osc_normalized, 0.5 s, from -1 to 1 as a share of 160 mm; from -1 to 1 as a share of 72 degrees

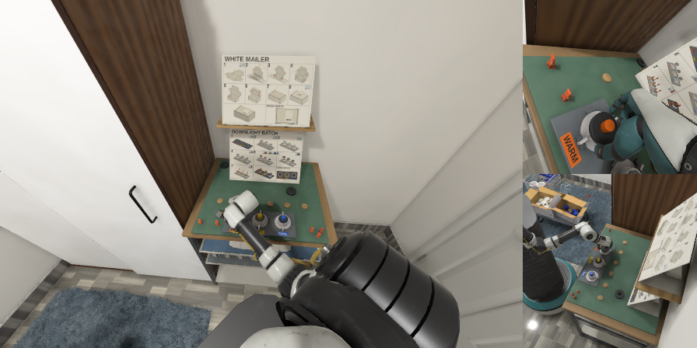R 489 -306 56, 0 0 -100, 97 -24 0, 43, tips 15 7 124, 15 86 125, 7 43 74, -10 41 66, -22 39 59. Base. Head -43 42. Camera 53 -62 754, 54 -50 -67, -68 -73 0

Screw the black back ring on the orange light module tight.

[-0.002, 0.000, -0.002, -0.002, -0.001, -0.009, 0.29, 0.000, 0.037, 0.000, 0.000, -0.039, 0.000, 0.000, 0.000, 0.000, 0.000, 0.000, 0.000, 0.000, 0.000, 0.000, 0.000, 0.000, 0.000, 0.000, 0.000]
